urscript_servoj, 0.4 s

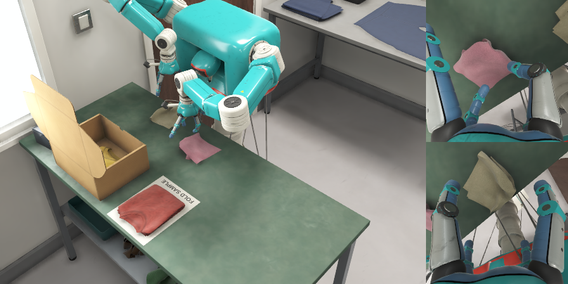R joints 123 41 -103 143 -80 53 112, 225 -100 149, 0 1 -100, -100 -9 0, 126, tips 0 -73 123, 73 0 123, 0 73 123, -73 0 123. L joints 80 44 -77 130 -97 86 18, 303 112 96, 0 0 -100, 9 -100 0, 44, tips 0 30 124, 96 0 109, 0 -27 123, -95 0 110. Torso joints 418. Base. Camera 1192 1290 1257, -50 -58 -64, -74 67 -3
servoj([2.1414, 0.7091, -1.7936, 2.4902, -1.4033, 0.9166, 1.9590]) # right
rq_move(0) # right
set_thumb([0.000, -0.073, 0.123]) # right
set_index([0.073, 0.000, 0.123]) # right
set_middle([0.000, 0.073, 0.123]) # right
set_ring([-0.073, 0.000, 0.123]) # right
servoj([1.3985, 0.7614, -1.3408, 2.2735, -1.6946, 1.4974, 0.3081]) # left
rq_move(167) # left
set_thumb([0.000, 0.030, 0.124]) # left
set_index([0.096, 0.000, 0.109]) # left
set_middle([0.000, -0.027, 0.123]) # left
set_ring([-0.095, 0.000, 0.110]) # left
set_torso([0.418])
set_base([0.000, 0.000, 0.0000])

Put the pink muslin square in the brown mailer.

set_index([0.072, 0.000, 0.123]) # right
set_middle([0.000, 0.073, 0.122]) # right
set_ring([-0.072, 0.000, 0.123]) # right
servoj([1.3684, 0.7294, -1.3747, 2.2521, -1.7511, 1.4824, 0.3144]) # left
rq_move(174) # left
set_thumb([0.000, 0.027, 0.123]) # left
set_index([0.096, 0.000, 0.108]) # left
set_ring([-0.097, 0.000, 0.108]) # left
